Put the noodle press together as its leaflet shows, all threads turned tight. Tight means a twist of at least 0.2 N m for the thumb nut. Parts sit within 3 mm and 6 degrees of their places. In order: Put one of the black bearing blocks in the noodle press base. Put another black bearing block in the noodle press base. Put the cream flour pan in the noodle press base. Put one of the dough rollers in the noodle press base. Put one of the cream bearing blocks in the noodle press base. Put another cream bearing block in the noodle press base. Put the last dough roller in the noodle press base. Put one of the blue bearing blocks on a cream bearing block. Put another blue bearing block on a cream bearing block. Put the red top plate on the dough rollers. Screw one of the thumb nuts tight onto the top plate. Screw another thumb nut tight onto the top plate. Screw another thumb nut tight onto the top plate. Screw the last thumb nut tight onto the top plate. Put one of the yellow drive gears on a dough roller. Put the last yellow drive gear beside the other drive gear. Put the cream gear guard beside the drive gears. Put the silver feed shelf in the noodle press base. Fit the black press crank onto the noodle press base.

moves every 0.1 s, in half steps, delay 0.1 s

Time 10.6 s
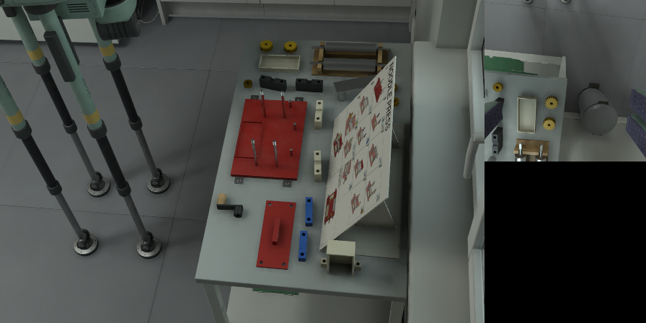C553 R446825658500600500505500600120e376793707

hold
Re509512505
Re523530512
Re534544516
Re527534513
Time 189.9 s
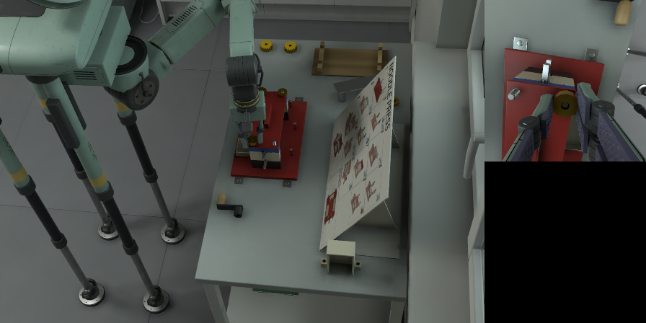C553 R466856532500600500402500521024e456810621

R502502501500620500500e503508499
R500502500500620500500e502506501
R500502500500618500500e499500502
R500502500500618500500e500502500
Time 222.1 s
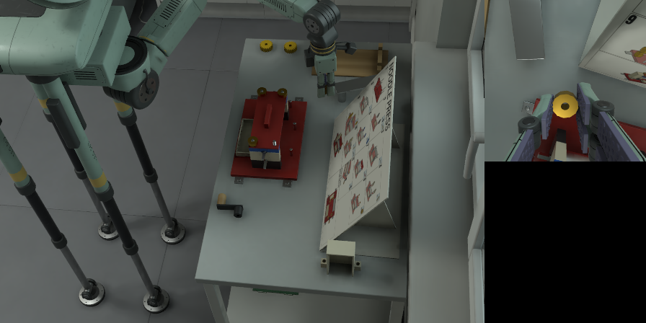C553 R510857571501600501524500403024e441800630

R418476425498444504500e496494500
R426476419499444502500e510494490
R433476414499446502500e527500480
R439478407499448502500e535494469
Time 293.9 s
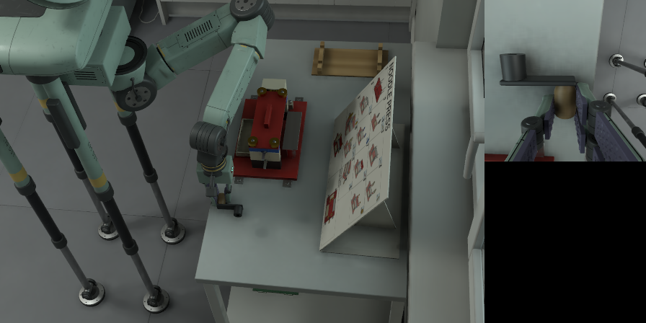C553 R443883507500600500401500510020e471803591

R500470500
R500482500
hold
hold
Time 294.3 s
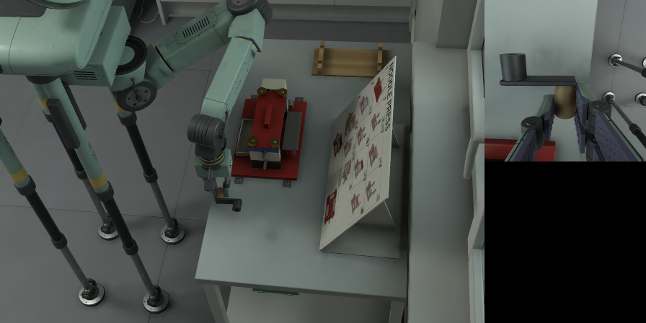C553 R443878507500600500400500510020e470801592

hold
R510494499500482500500
R517486498500462500500e502512505
R527478496500440500500e503518511
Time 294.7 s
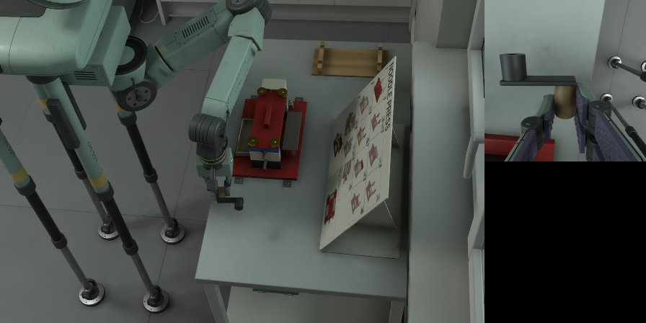C553 R444877507500600500400500501020e469800592

R532476495500422500500e495496509
R534474496500416500500e496500507
R536472497501414498500e499502506
R536472497501414498500e495488502
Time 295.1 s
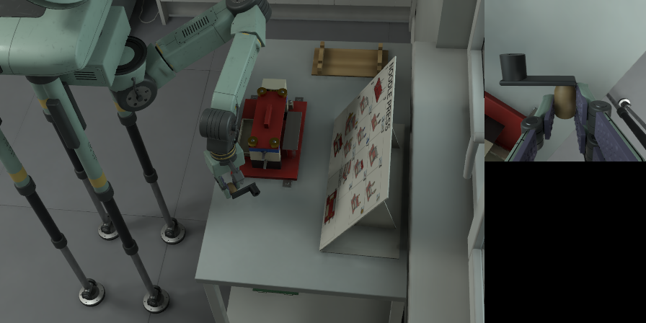C553 R451871506499600500416500446020e469802594

R537472495501414498500e499498502
R537472495500416500500e498498504
R537472495500414500500e500500500
R534472496501414498500e501500498
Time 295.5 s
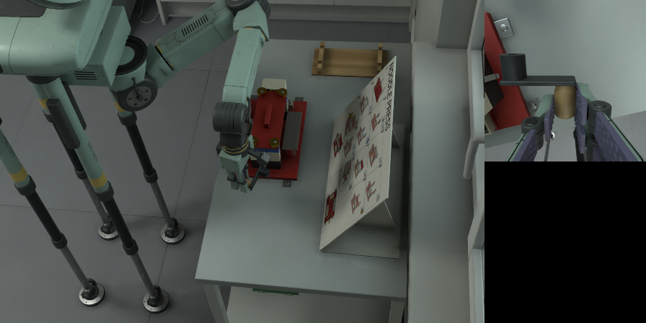C553 R460864505500600500475500403020e469802595

R535474494501416498500e496486498
R537478495500414500500e500496496
R535486494500414500500e504504497
R535492494501414498500e497488496
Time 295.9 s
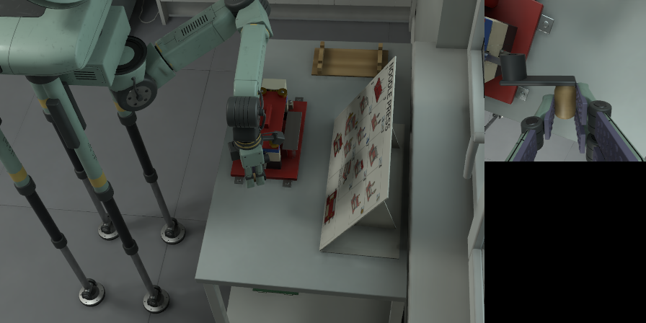C553 R467860504499600500531500405020e469801595

R537494495501414498500e500494496
R536498497498416499500e505508496
R536508497500418500500e503502495
R533528498501422498500e501496494
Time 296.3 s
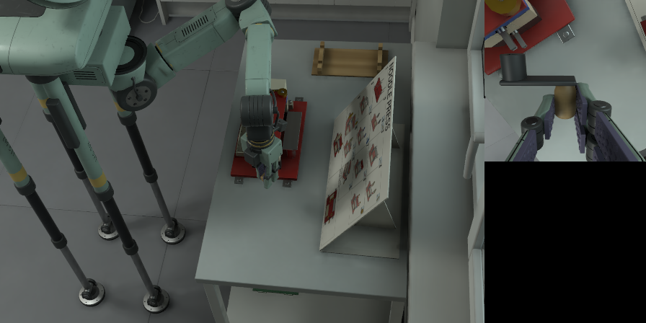C553 R475859503500600500582500443020e469801594

R527542496501432498500
R520536509498452499500
R515518519498476499500
R506506515500490500500
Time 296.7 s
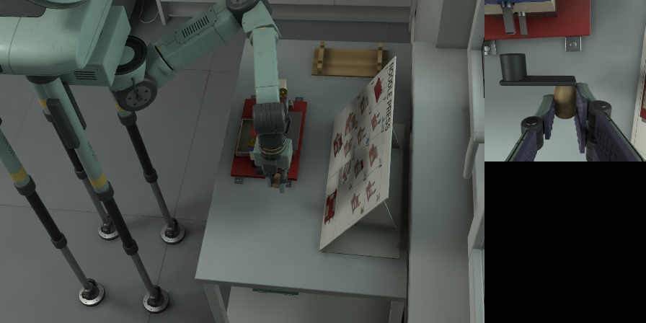C553 R481866504500600500598500482020e469801593

R502502505
hold
hold
R500500509
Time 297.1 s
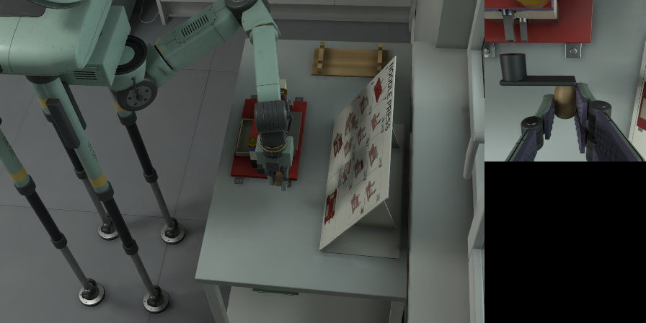C553 R481867506500600500599500485020e469801595

R502502517499500502500
R502500517
R504500514
R503500515
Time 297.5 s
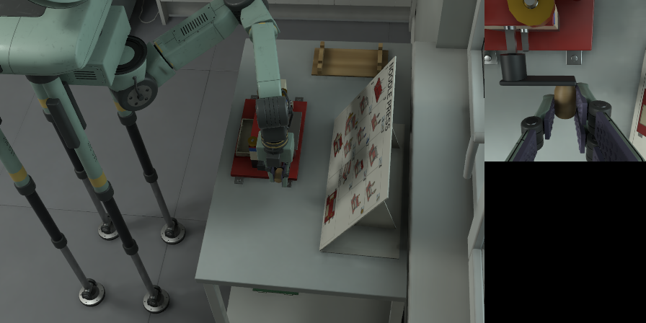C553 R482867509499600500599501485020e467801598

R503500520
R503500520
R502500517
R501500510
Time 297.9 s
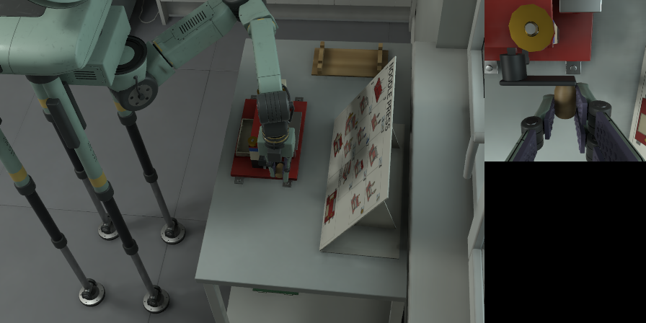C553 R482867513499600500599501485020e466801602

hold
hold
R500506500500498500508
R499512502
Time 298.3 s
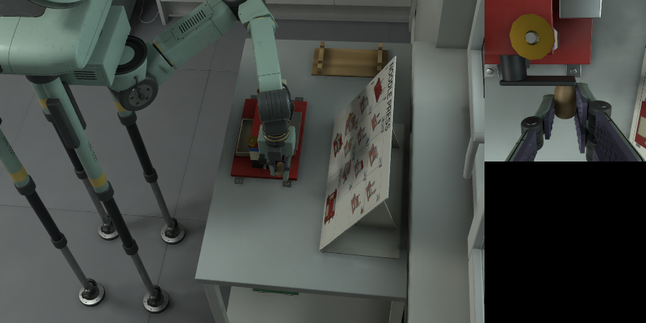C553 R482867513499600500599501485020e466801602

R496520503501500498500
R492528502
R487532502
R482534504498500499500
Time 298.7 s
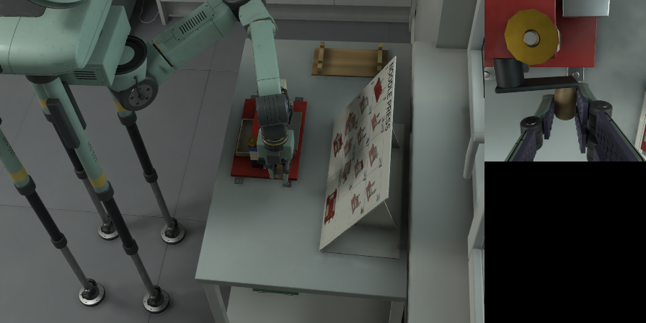C553 R481873514500600501599500485021e466803602

R474530506
R465526506
R463518505501498498500
R462510507e492482502
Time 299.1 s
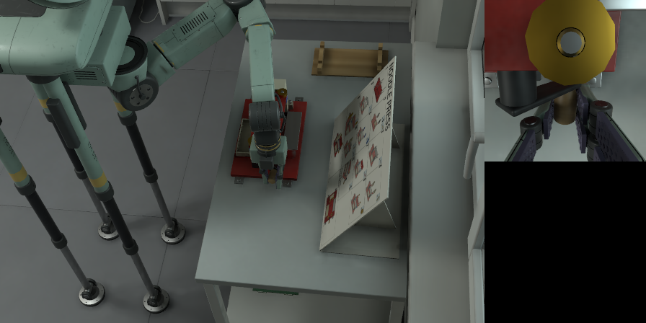C553 R475879515501600499599499484021e466805604

R469502506e486458497
R477498504e483450493
R490496501e489468494
R495498502e495486497
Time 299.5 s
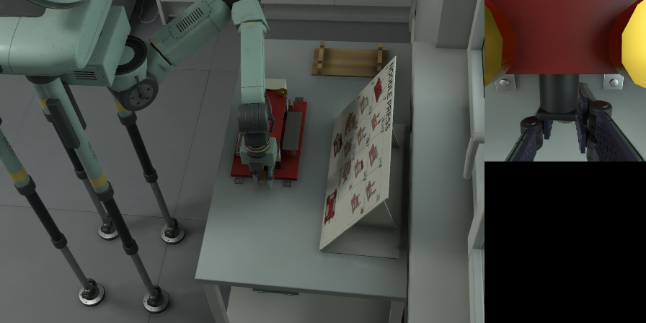C553 R471880516501600500599499485021e463797604

hold
hold
R500496500
hold
R499500502
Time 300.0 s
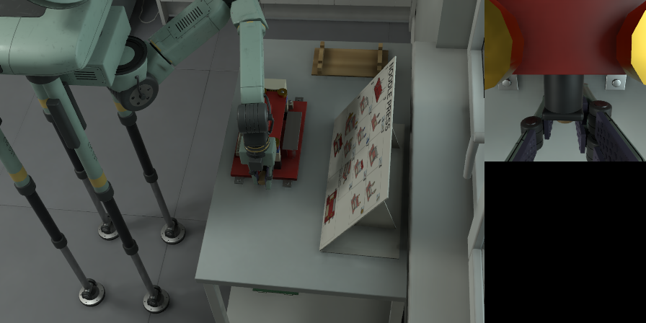C553 R470880516501600500599499485021e463797604

R501504503500500500519
hold
hold
hold
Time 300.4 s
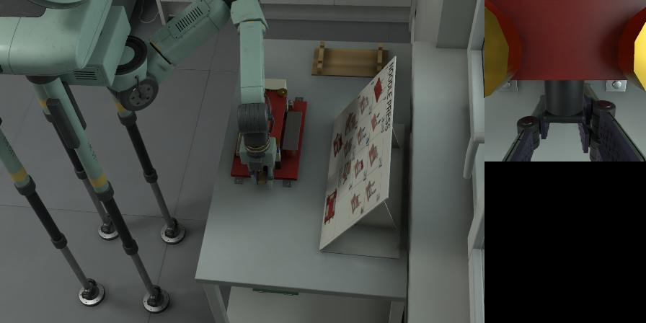C553 R470880516501600500599499485030e463797604

hold
hold
R500498500
R497482496
R498464492503502499504e502498496
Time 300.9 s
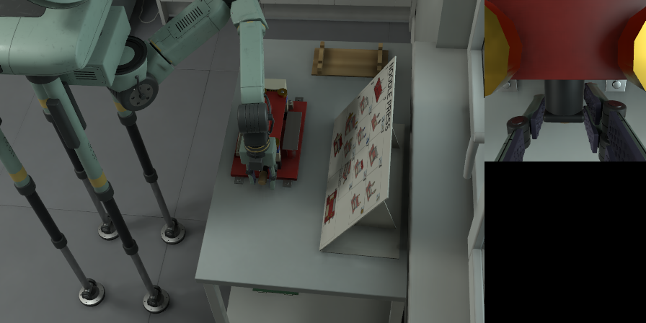C553 R470880516501600500599499485040e462796604

R499452490509506496500e506490481
R500448488515512494508e512490470
R500438488518518492500e518498458
R499434490524520490506e518490451
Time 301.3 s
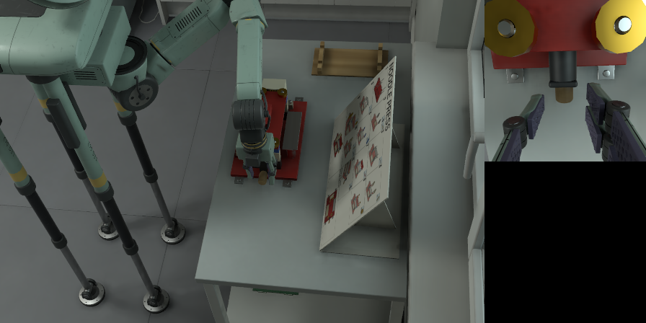C553 R470870514504600505598497480047e464795600

R499430490525522491500e507466440
R498428487527522492506e499452438
R498430487527520492500
R500434488524520493504
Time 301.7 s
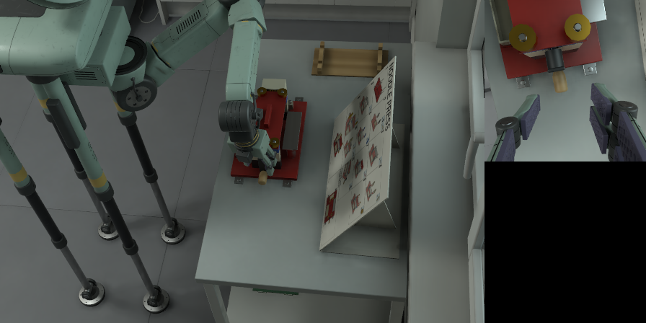C553 R470855512512597522593496464056e465789589

R500446491521516495500
R501464494515510497500
R499482497
R500494500503502499500
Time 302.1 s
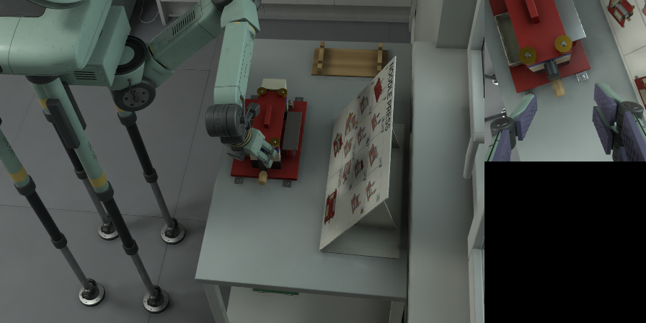C553 R470843510519592534588499453060e463781579

hold
hold
hold
hold
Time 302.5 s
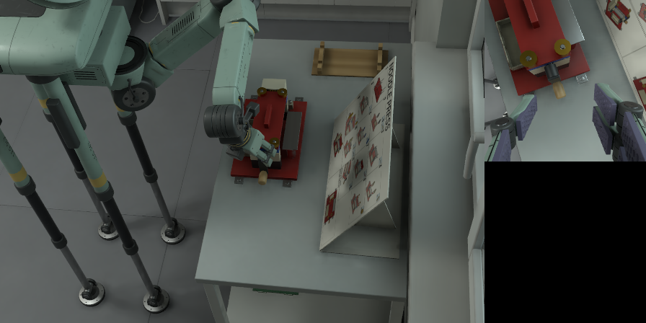C553 R470842510520591535588499452060e463781578

hold
hold
hold
hold
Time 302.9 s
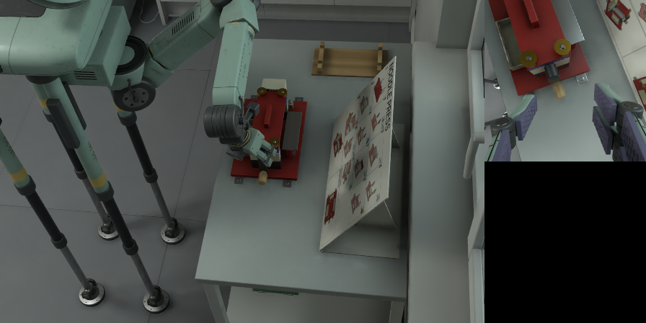C553 R470842510520591535588499452060e463781578

hold
hold
hold
hold
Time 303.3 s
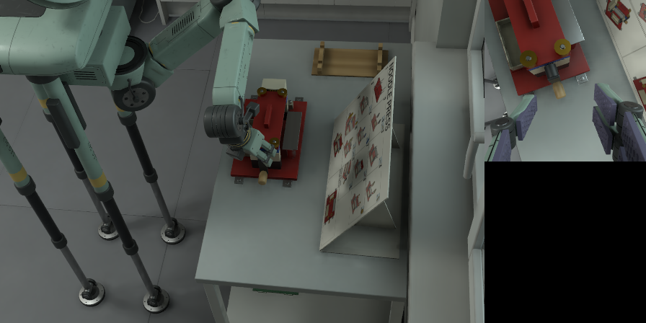C553 R470842510520591535588499452060e463781578

done
